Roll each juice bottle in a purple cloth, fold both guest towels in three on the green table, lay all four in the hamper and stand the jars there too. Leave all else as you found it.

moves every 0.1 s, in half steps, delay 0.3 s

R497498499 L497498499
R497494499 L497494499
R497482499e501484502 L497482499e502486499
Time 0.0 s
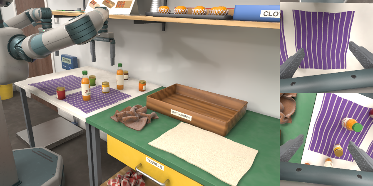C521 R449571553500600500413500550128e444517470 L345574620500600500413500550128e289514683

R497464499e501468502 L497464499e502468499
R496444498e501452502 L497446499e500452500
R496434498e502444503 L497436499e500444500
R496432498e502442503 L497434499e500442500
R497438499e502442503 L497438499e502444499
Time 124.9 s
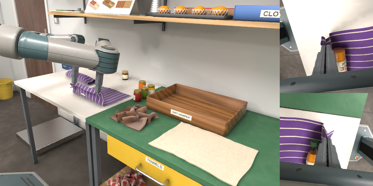C521 R443610537488598485437481425002e468546464 L397610575488598485563519575002e325548613

R504500507498500501500 L504498507
R512500514497500502500 L510498515497500502500
R517500522495500503500 L517500522
R520502525495500503500 L521502527495500503500
R523504530495500503500 L524504532496500505500
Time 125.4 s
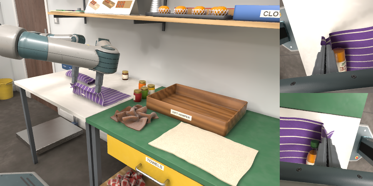C521 R443610538488598484437480425002e467546465 L398610576488598485563520575002e325548612

R528504534 L528504537
R531504539497500502500 L531504539497500502500
R533504541497500502500 L533504541497500502500
R533508541 L531508542e531492479
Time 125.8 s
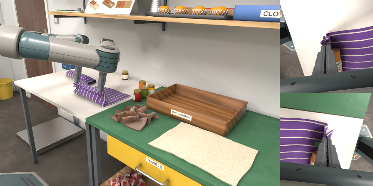C521 R447611541485597482438477425002e467546469 L401611579486597482563523574002e328547611

R531510539 L530512540e533490478
R529516536 L526516535
R523518530 L523518530
R513514520 L513516520
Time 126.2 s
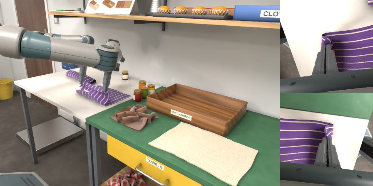C521 R452612548483597480438474426002e465546476 L407612586484597480562526574002e333546608

R507508510
hold
hold
L497498499
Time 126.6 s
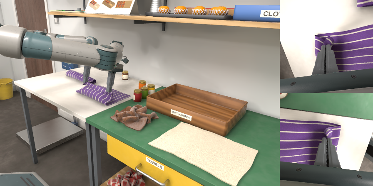C521 R456615553483596480438474426002e463547481 L411615591484597480562526574002e336546605

hold
R498498501 L498498501
R502504506 L503504508
R508510512 L509510513
R510518515 L511518517
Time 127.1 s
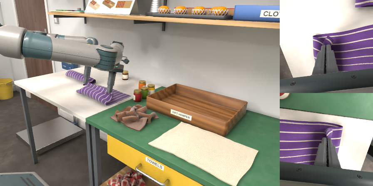C521 R457615553484597480438474426002e463547482 L411615592484597480562526574002e337546605

R510524515 L510524515
R508526512e491506523 L508526512
R504526507 L504526507
L501518504
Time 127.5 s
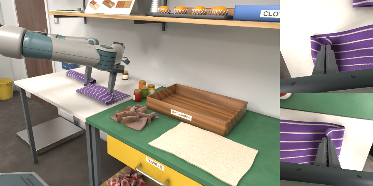C521 R458618555483597480438474426002e462548484 L413617594484597480562526574002e339547603

R498508501
hold
hold
hold
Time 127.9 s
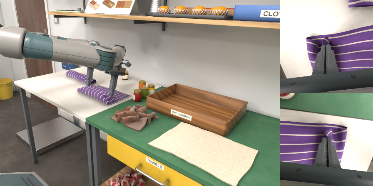C521 R460622557484597480438474426002e461549485 L414621595484597480562526574002e340549601

R499498503500500500510 L498498501500500500510
R501498504500500500518 L501498504500500500518
R501496504 L502496503
R501494504500500500508 L502494503500500500508
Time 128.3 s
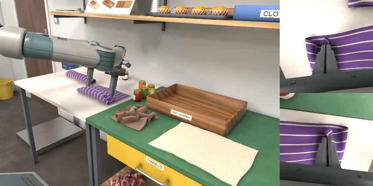C521 R460622557484597480438474426002e461549485 L414622595484597480562526574003e340549601

R502492503 L501492502
R501490502 L499490503
R501474502 L499474503
R499456503 L499456503
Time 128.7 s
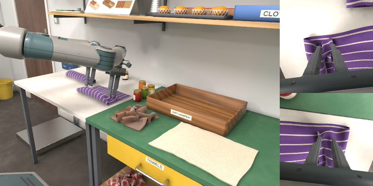C521 R460622557483597480438474426028e461549486 L415621596484597480562526574028e341548601

R499440503 L498442501
R498436501499498498503 L496436501
R492444498503488493500 L489442498503498493500
R485454496505478487500 L481448494504498488500e458478541
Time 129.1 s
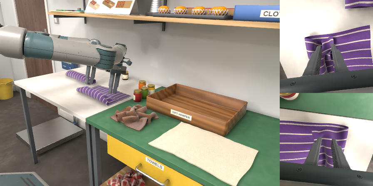C521 R461618558483597480438474426028e461547487 L415617597484597480562526574028e341547601

R480462492509472482500 L473456492505498482500
R476466490510468479504 L469456490505498479500
R476466490510466479500 L469458490504498478500
R477466491510466479503 L470458489504498478500
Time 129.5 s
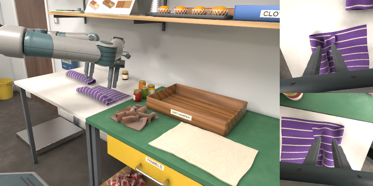C521 R459609558491598481444480420031e463542485 L414608596489598482563521575028e335542607

R478466493510466479500 L470458489505500479500
R477466491510466479500 L470458489505500479500
R476466492510466479500e507476488 L469456490505500479500
R476468492508466480500 L470460489504498481500
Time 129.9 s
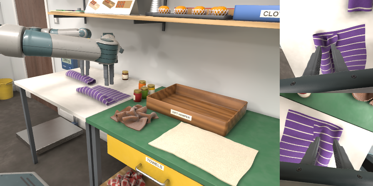C521 R456604556506599487458491410038e465539481 L409601595501599486564510576028e324540615

R482476495505476487500 L477470491503498486500
R489486498503486493503
hold
hold
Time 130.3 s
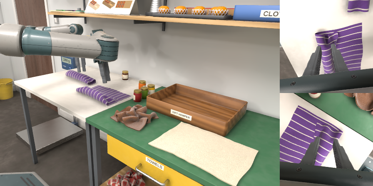C521 R453599555518598494473499404038e466537479 L405595593511599489564501576028e316540619

hold
hold
hold
hold
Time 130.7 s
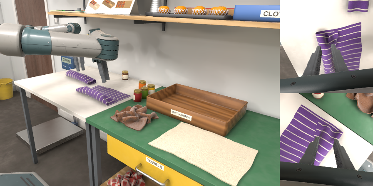C521 R453598555520598495477500403041e466536478 L405594593513599489564500577028e314539620

hold
R492500506500490490500 L486496505499500498500
R485502510504480481503 L475494510498500497500
R478504517504470473500 L465492512497500495500
R475504520505468472500 L460492513497500495500
R475506520504466471500 L460492513497500495500
R476506519505466472500 L461492514497500495500
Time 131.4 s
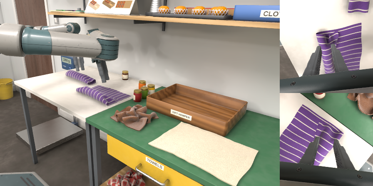C521 R451599556526597497483502401044e466536480 L403594594514598488564500577028e310540622

R476506519505466472500 L463492513495500496500
R476504521505466472504 L462492511495500496500
R474504522504466471500 L460492513495500496500
R474504522504466471500 L462492511497502495500
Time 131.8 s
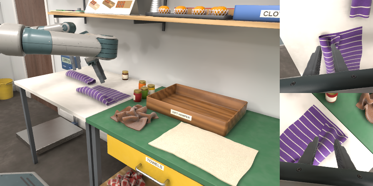C521 R448600559539592505500505400044e465536482 L397593596517598487564500577028e304541624

R473504521504466471500 L461492514497500495500
R473502521505466472500 L462490511497500495500
R473502521505466472500 L462490511495500496500e453500510
R473502521505466472504 L462492511495500496500e455500509
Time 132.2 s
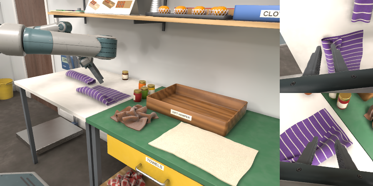C521 R444601563552583517522506403048e463537487 L391592598519597484564500577028e295542627

R473504521504466471500 L463492513495500496500e452500508
R471506522505466472500 L465492512497500495500
R472512524510468472500 L474494508
R474520525515470473500 L483496504
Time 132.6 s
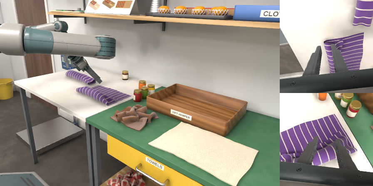C521 R441602566560575529539504408052e462537490 L386591600521596482564500577028e289542628

R474526525521470474500
R472528526522470473503
R472528526524470474500
R470528527524470474500
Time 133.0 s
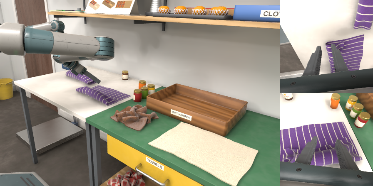C521 R436604570564563543555501417052e460540493 L381590602524595481564500577028e283542629

R469526526524470474500
R470526523522472475500
R477518516515480483500
Re494508509
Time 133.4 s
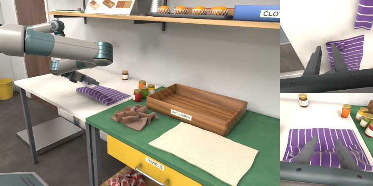C521 R432608575564547561568502427055e458546495 L381590602524595481564500577028e283542629

hold
R497500499502498499500
hold
R499498498
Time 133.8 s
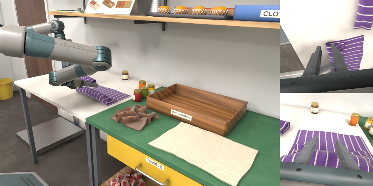C521 R429612578560535572577500436055e456551496 L381590602524595481564500577028e283542629

hold
hold
L501498497
R501498497
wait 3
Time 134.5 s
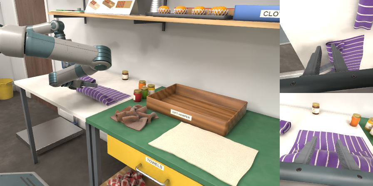C521 R428612578560534573577500436055e456551496 L381590602524595481564500577028e283542629

R497508495
R496516493
R494518492
R496514493
R497510495
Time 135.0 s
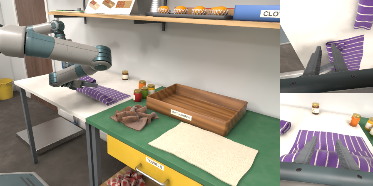C521 R429612578560534573577500436055e456551496 L381590602524595481564500577028e283542629

R497508495
hold
hold
hold
